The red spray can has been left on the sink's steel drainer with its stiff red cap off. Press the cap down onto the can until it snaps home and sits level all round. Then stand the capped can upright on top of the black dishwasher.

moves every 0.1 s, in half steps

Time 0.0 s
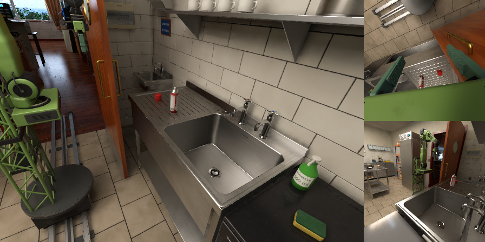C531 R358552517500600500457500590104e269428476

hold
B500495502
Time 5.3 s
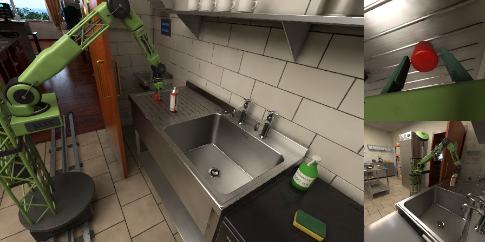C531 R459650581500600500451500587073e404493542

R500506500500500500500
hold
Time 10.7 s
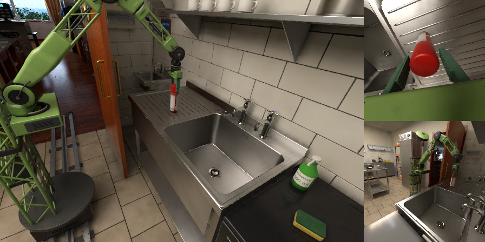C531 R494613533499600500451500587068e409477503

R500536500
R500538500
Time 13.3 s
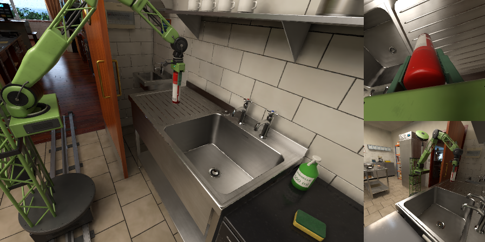C531 R498599524500600500453500588056e407471494

B498463483
B498456480
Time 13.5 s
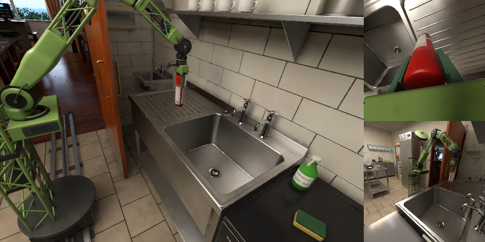C531 R504598512500600500455500589056e412471484

B499451478
B500446476
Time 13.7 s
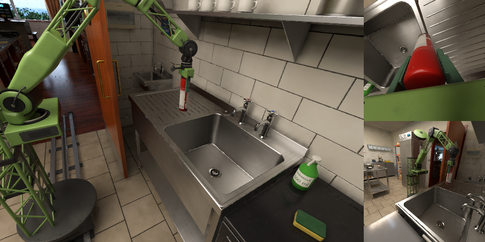C531 R510599500500600500457500590056e419471471

B501441474
B502437472
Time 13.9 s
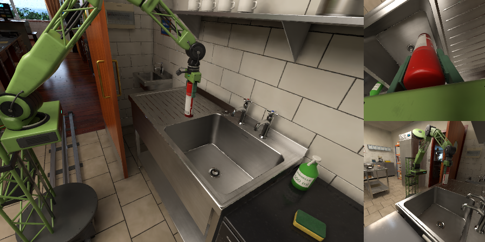C531 R521599476500600500461500592056e427471455

B503435471
B504434470
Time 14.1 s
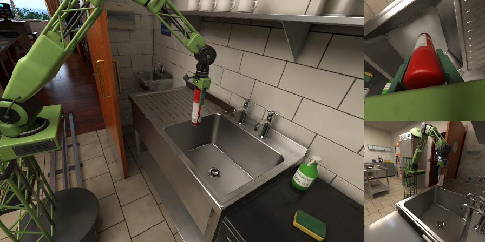C531 R529599460500600500465500594056e436471437

B506434470
B508434470
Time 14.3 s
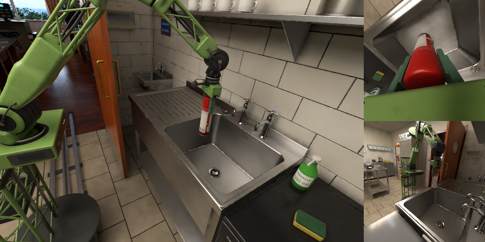C531 R540598431500600500470500595056e445471419

B509435471
B510438472
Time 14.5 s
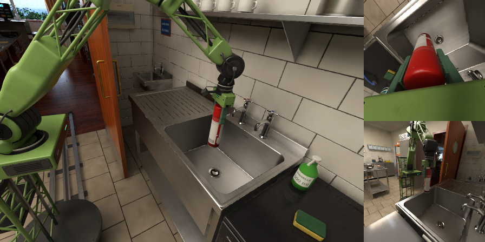C531 R549599409500600500474500597056e454471401

B511442473
B512446475
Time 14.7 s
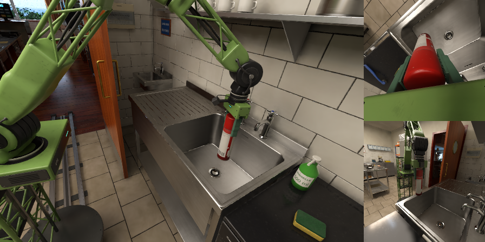C531 R557599388500600500478500598056e461471384

B512451477
B511456480
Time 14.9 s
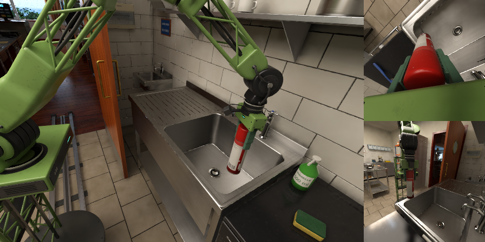C531 R564599370500600500482500598056e468471370

B509462483
B508469486
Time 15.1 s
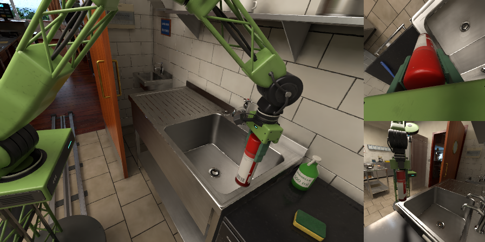C531 R568599360500600500484500599056e472471358

B508477488
B506484492
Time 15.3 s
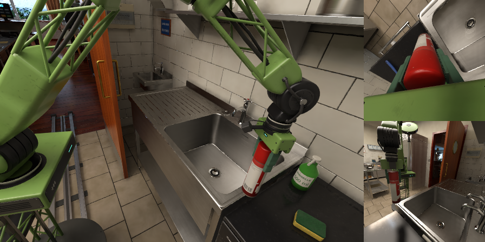C531 R571599349500600500486500599056e475471351

B502491496
hold
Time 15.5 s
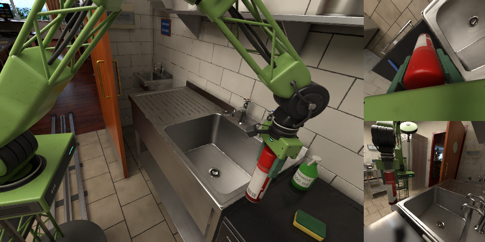C531 R573599344500600500487500599056e477471348

hold
hold
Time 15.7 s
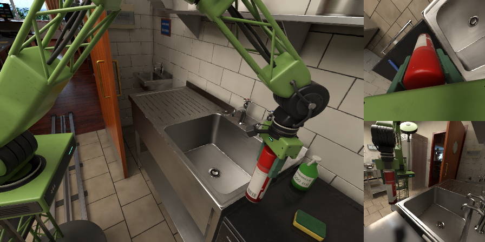C531 R573599344500600500487500599056e476471348

hold
hold
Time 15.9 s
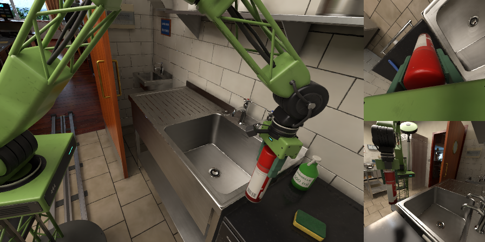C531 R573599344500600500487500599056e476471348

hold
R520504499
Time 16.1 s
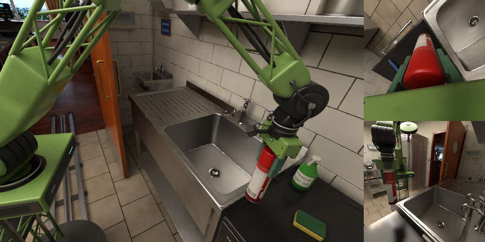C531 R573599344500600500487500599056e477471348

R546512501
R572524501
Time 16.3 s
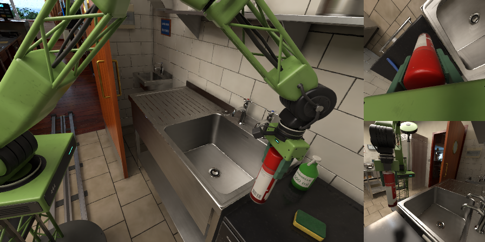C531 R579601344500600500487500599056e480474348

R588528500
R594538501
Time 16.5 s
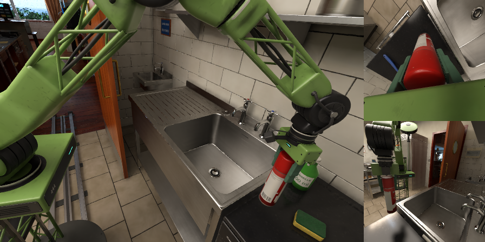C531 R587603344500600500487500599056e487481348

R586554500
R562570500
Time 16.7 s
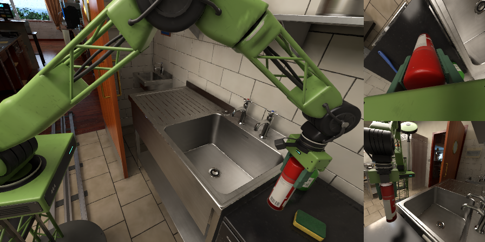C531 R598611344499600500487500599056e495490348

R536578501
R516576501
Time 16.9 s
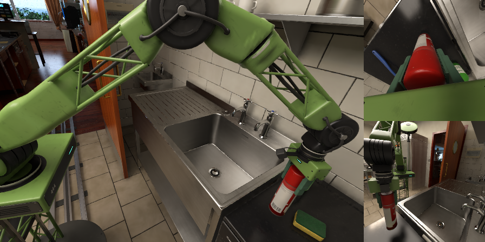C531 R601617344500600500487500599056e500497348

R504568500
R498556498
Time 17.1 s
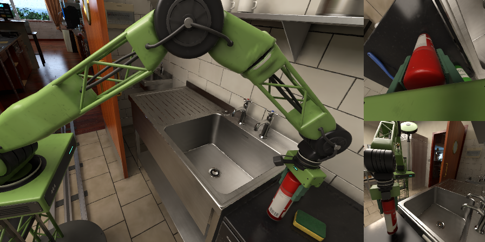C531 R602627344500600500487500599056e503501348

R498544498
R498532500
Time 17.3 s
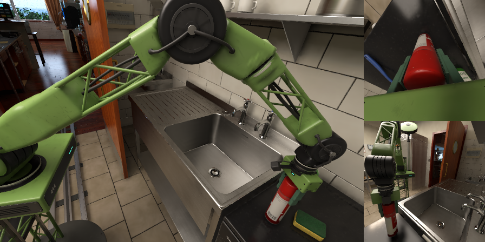C531 R602632344500600500487500599056e505504348

R500520502
R500508500
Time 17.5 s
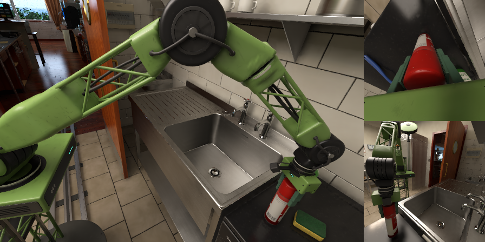C531 R602633344500600500487500599056e506505348

R500508500
hold
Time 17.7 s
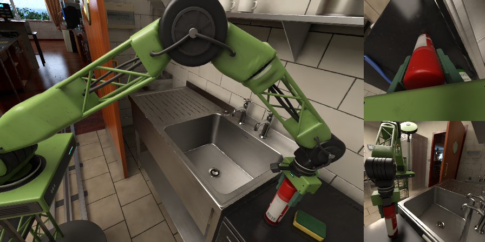C531 R602633344500600500487500599056e506505348

hold
R500498500
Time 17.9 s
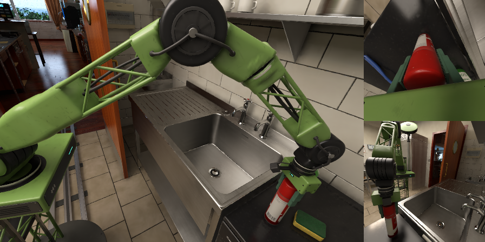C531 R602633344500600500487500599056e506505348

hold
hold
hold
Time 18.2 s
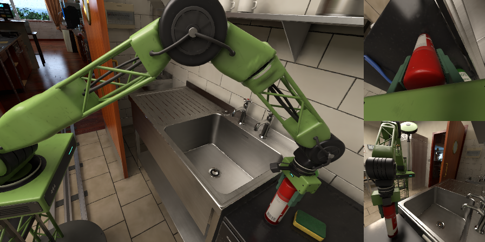C531 R602633344500600500487500599056e506505348

R500500500500500500513
hold
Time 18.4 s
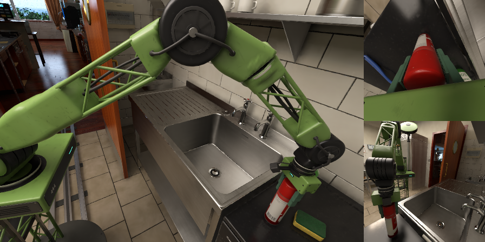C531 R602633344500600500487500599058e506505348

hold
hold
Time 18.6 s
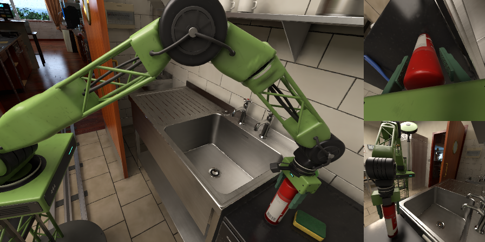C531 R602633344500600500487500599069e506504348

R500496500500500500535
R500484500
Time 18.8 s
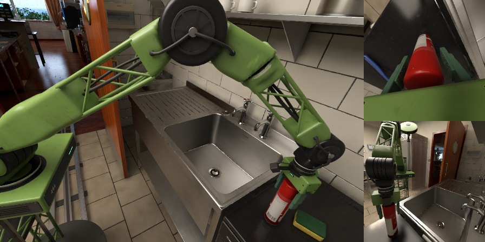C531 R602633344500600500487500599071e506504348

R498464502
R498436502
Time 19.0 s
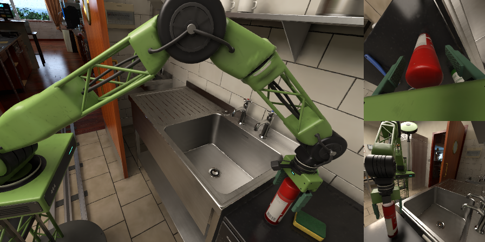C531 R601629344500600500487500599103e504502348

R500418500
R500414500
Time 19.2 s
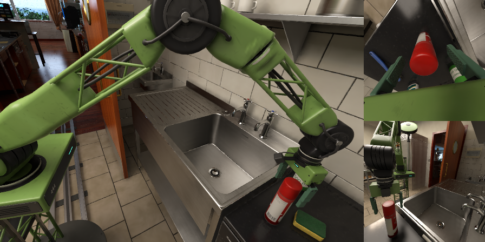C531 R601620344500600500487500599104e501498348

R500420500
R500430500
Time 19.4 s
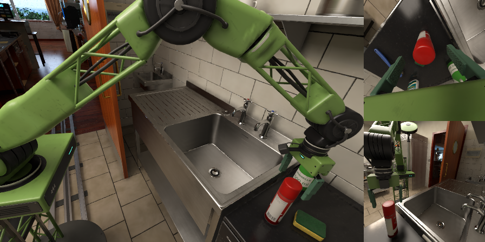C531 R601611344500600500487500599104e498494348

R500444500
R500462500
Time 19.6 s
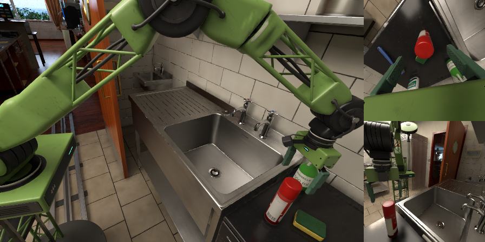C531 R601606344500600500487500599104e496492348

R500478500
hold
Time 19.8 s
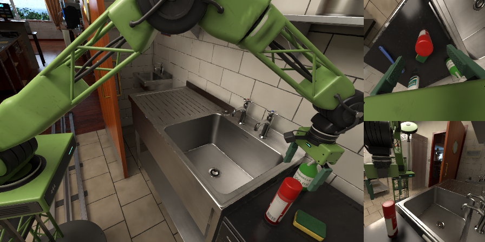C531 R601602344500600500487500599104e496491348

R500498500
hold
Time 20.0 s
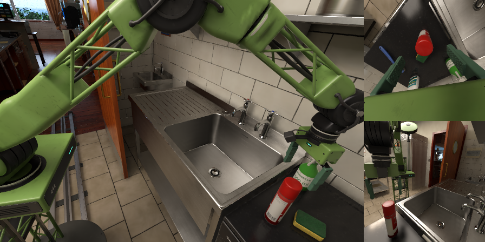C531 R601601344500600500487500599104e496491348

hold
hold
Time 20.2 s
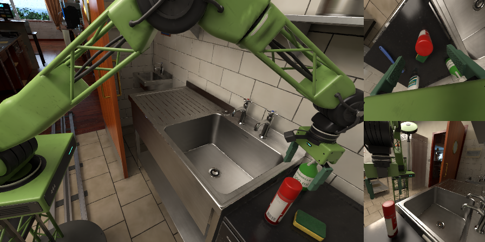C531 R601601344500600500487500599104e496491348

hold
hold
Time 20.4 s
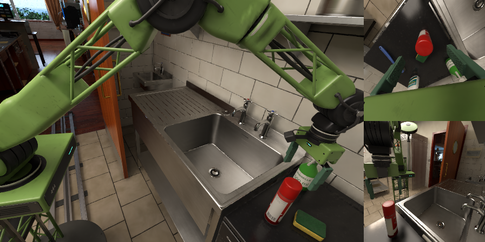C531 R601601344500600500487500599104e496491348

hold
hold
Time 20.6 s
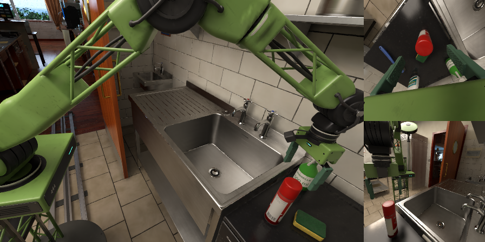C531 R601601344500600500487500599104e496491348

done
